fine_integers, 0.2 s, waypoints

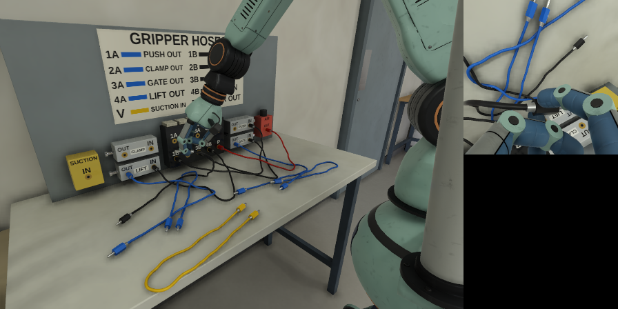R 439 251 181, 31 32 -90, 65 62 44, 20, tips 0 28 103, 10 -1 141, -14 3 144. Base. Camera -102 539 413, 72 -58 -37, -63 -78 -1
43877,25108,18077,11438,26774,6353,1960,0,2828,10273,1040,-77,14050,-1448,253,14363,0,0,0

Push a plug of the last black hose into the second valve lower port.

44306,22633,18276,13633,25294,5955,453,0,2819,10280,-497,-120,13275,392,-46,13373,10,5,0
